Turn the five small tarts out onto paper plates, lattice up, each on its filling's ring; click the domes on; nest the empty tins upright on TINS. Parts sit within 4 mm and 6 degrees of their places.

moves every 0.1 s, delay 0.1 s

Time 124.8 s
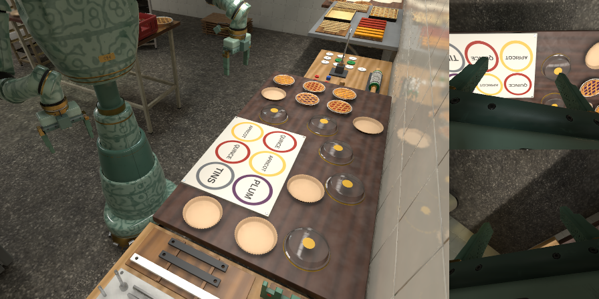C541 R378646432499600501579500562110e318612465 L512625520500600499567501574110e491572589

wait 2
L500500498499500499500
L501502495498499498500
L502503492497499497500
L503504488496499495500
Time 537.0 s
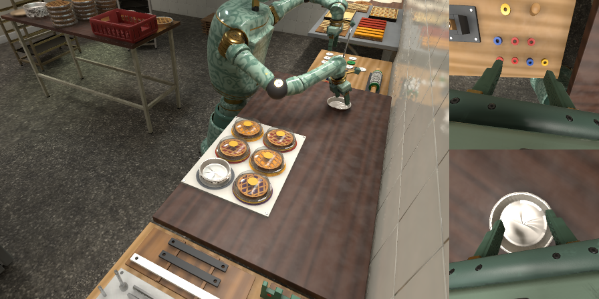C541 R648685557540591512530500405068e559651528 L662662663507600495437500422068e629604733

hold
R500499500
R499501501
R499505503
R498509504
R498512505
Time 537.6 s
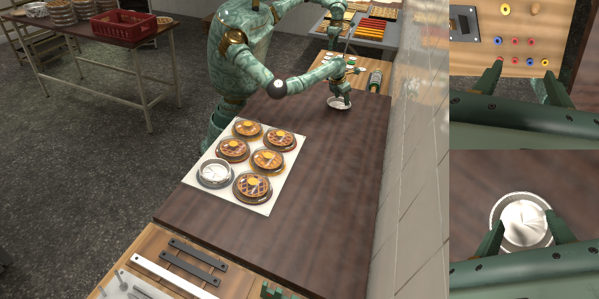C541 R648687557540591513530500405068e558652528 L662662663507600495437500422068e629604733

R498512504500500500508
R499509502
R499505501500500500511
R499502500
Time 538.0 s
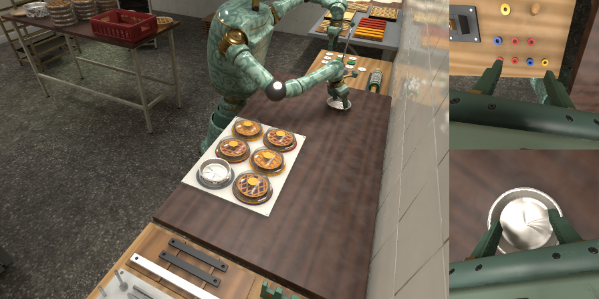C541 R647691559541591513530500405084e558655529 L662662663507600495437500422068e629604733

hold
R499501500500500500500
R499499500
R499496500
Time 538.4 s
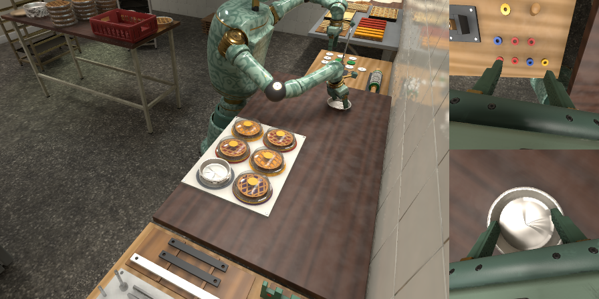C541 R647691559541590512530499405084e557655528 L662662663507600495437500422068e629604733

R497488498500501500500
R493478495500503500500
R487469490500505500500
R481463484500508500500
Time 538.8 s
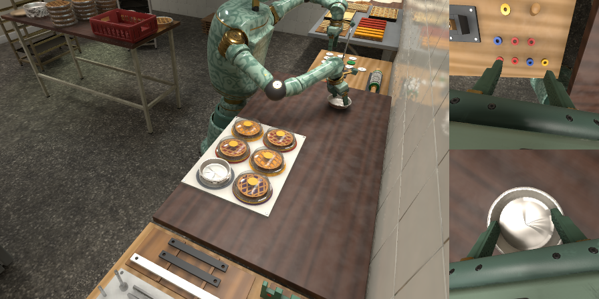C541 R644683556541590510526499403084e556651525 L662662663507600495437500422068e629604733

R474464477500512500500
R466469471501516500500e473478474
R460478465501520500500e465482474
R455487461500522501500e459491477
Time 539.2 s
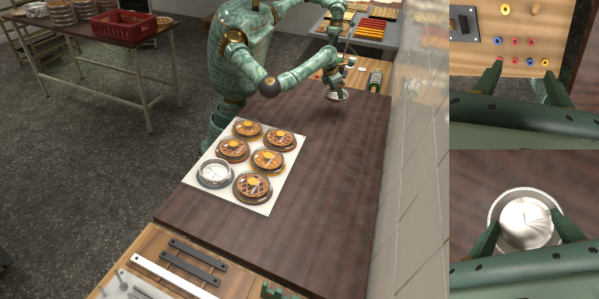C541 R630670544543590501503500400084e544643515 L662662663507600495437500422068e629604733

R451493459500523501500e455494480
R450496457500523501500
R450496456500524500500
R449497457501524500500
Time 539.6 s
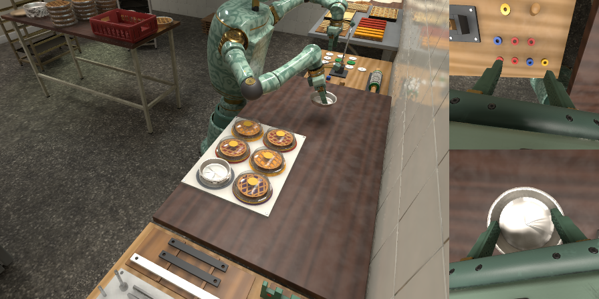C541 R609667527541590486468500405083e523640507 L662662663507600495437500422068e629604733

R449497457501524501500
R449498457500524501500
R449498457500524501500
R449499457500524501500
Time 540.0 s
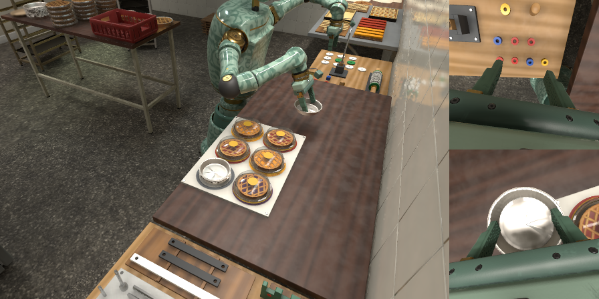C541 R587666508534590473437501422083e501635506 L662662663507600495437500422068e629604733

R449500457500524500500
R448501458500524500500
R448502459500523501500
R449503459500523501500
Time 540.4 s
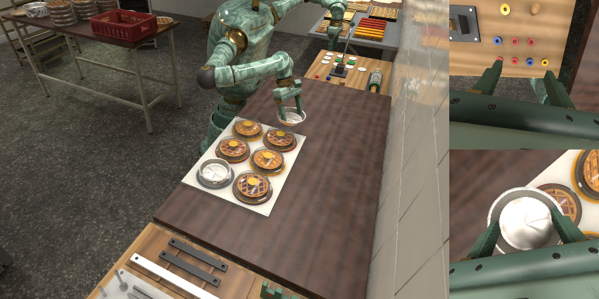C541 R565667490522590464414501449083e481625510 L662662663507600495437500422068e629604733

R449503459500523500500
R449502459500524500500
R449502460500524500500
R449503460500523500500
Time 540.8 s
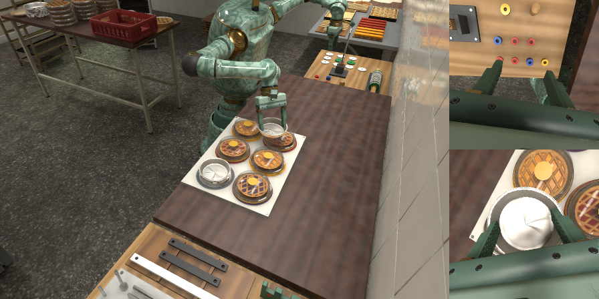C541 R542668473508591458401501483083e469616517 L662662664507600495437500422068e629604733

R450503461500522500500
R452502463500522500500
R457502467500520501500
R464501473500516501500
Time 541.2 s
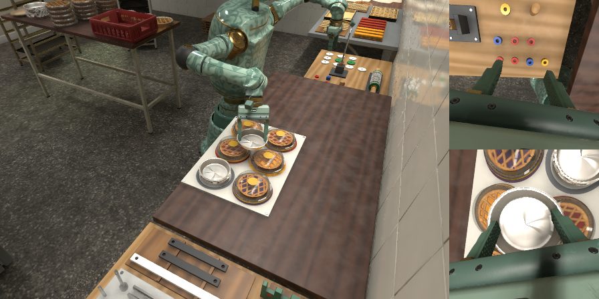C541 R521670457494591458401501515083e465612520 L661662663507600495437500422068e629604733

R474500481500512500500
R484500488500508500500
R491500493e500504499
R497500497499501501500
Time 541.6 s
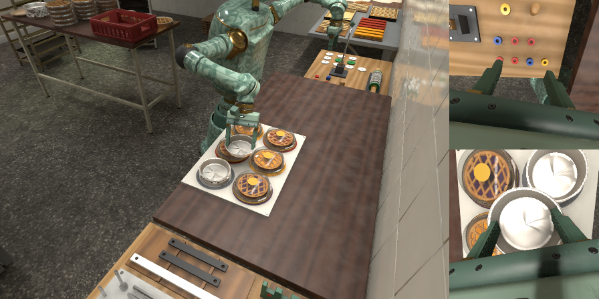C541 R513670451489591460404501528083e465612520 L662662663507600495437500422068e629604733

hold
R500500501500500500500
hold
hold
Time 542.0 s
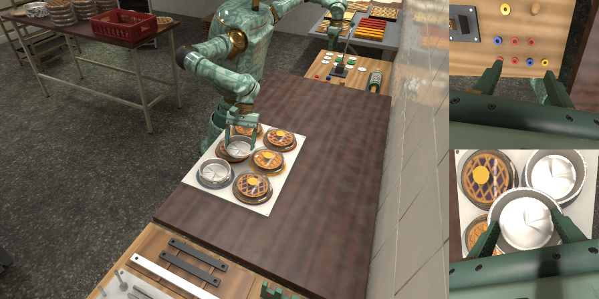C541 R513670451488591459404500528083e465613520 L662662663507600495437500422068e629604733

R492499495
R482500488500501500500
R472501482
R465501477500501500500
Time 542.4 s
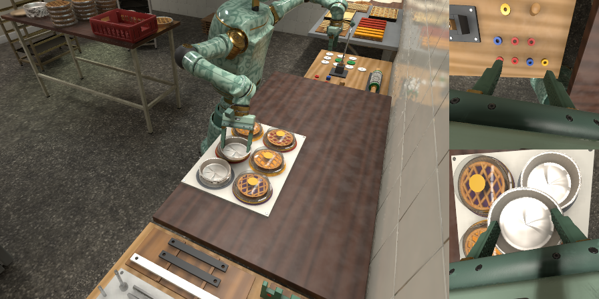C541 R506670446488591460404500529083e463612521 L662662663507600495437500422068e629604733

R462503476
R465506478
R474513484499501500500
R484520490
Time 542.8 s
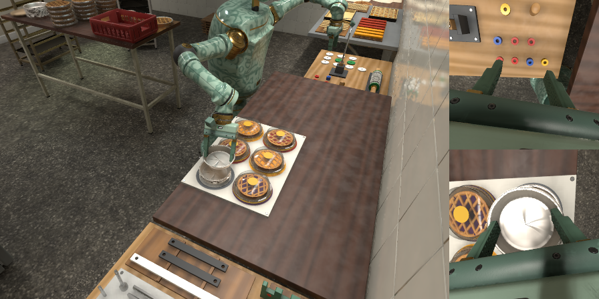C541 R491674437488591460405501530083e463612522 L661662663507600495437500422068e629604733

R493524495
R498524499
R500517500
R500509500
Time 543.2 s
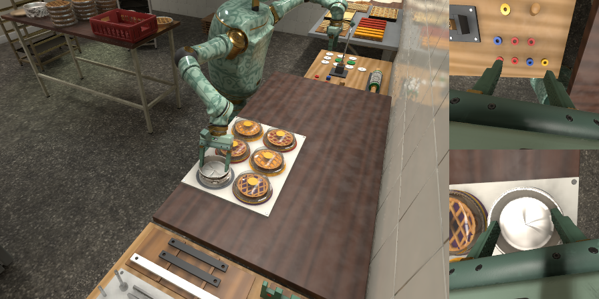C541 R489683436488590459405501530083e464615520 L662662663507600495437500422068e629604733

hold
hold
R500500501500500500490
R500500501500500500490
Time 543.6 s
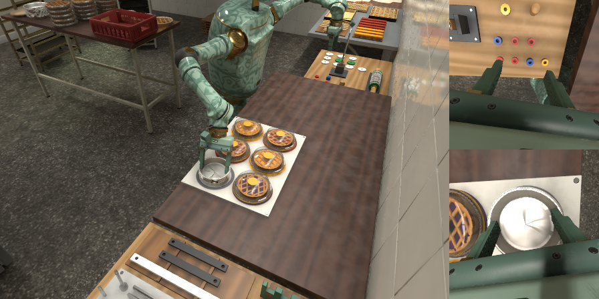C541 R489684436487590459405500530081e464615520 L662662663507600495437500422068e629604733

R500500500500500500490
R499500500500500500495
hold
hold
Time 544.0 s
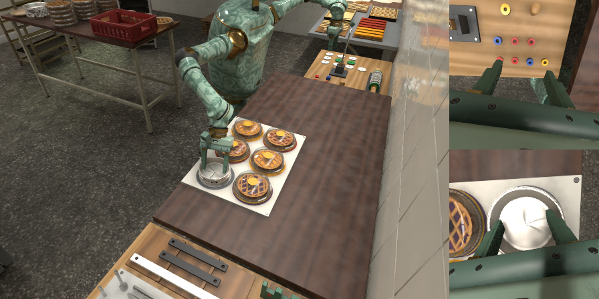C541 R489684436487590459405500530068e464615520 L662662663507600495437500422068e629604733

R500499500
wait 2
R500494500 L500500500500500500540
R499488501 L500500500500500500540
R495480502500499498500e493497505 L499499501500500500521
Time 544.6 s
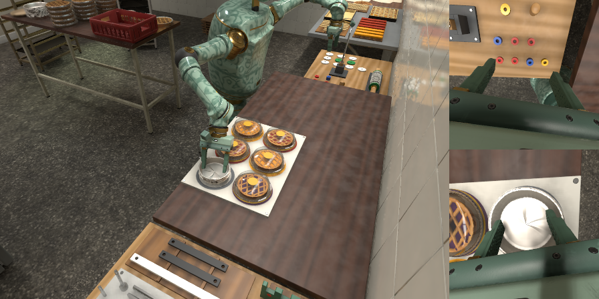C541 R489682436487590459405500530068e464614521 L662662663507600495437500422108e629604733

R490474503500499496500e488495510 L499499501
R479475507500499491500e480492518
R468481511501498487540e474493525
R461490513501498483540e472501527
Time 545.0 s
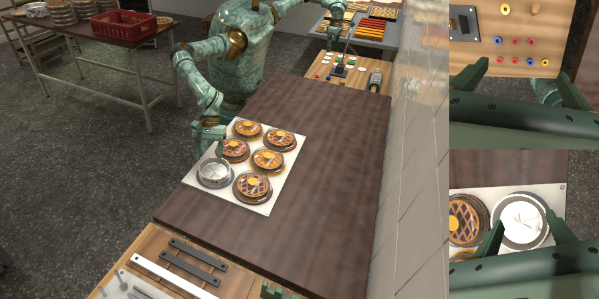C541 R481672439499591459405512528074e456611528 L662662663507600495437500422110e629604733

R461499513501498481536e474510526
R464506512501497480500
R467509511501497480500
R470511510501498481500
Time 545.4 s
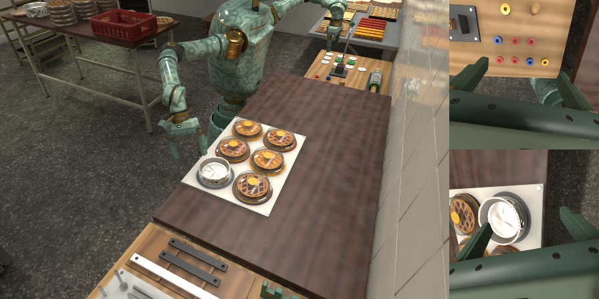C541 R466674444528588461412540525110e446618538 L661662664507600495437500422110e629604733

R473510510501498483500
R479508508500498487500 L500500500
R486505505500499492500
R493502502501499496500
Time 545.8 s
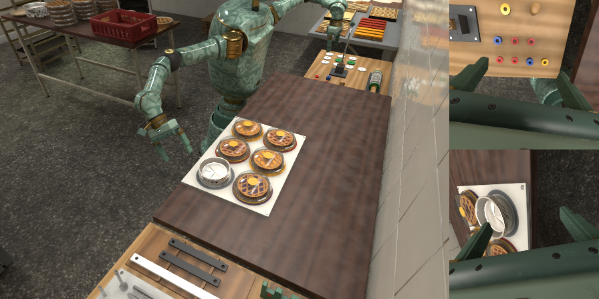C541 R457677448546580462421557523110e445625540 L661662663507600495437500422110e629604733

hold
hold
hold
hold
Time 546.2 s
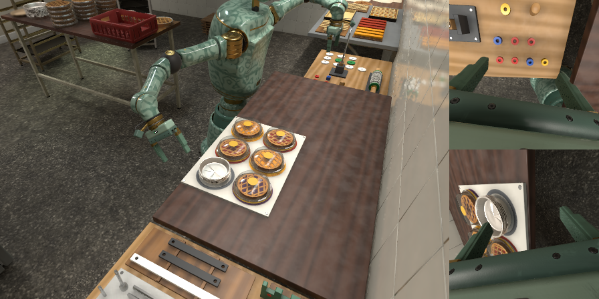C541 R456677448548580463422558523110e445625539 L661662663507600495437500422110e629604733

hold
hold
hold
hold
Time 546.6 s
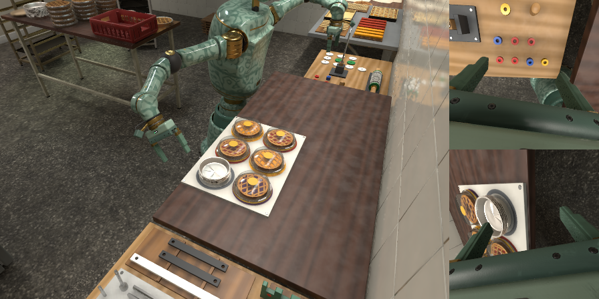C541 R456677448547580463422557523110e445625539 L661662663507600495437500422110e629604733

hold
hold
hold
hold
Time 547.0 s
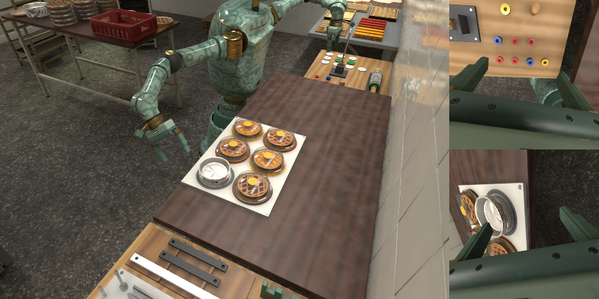C541 R456677448547580463422557523110e445625539 L661662663507600495437500422110e629604733

done
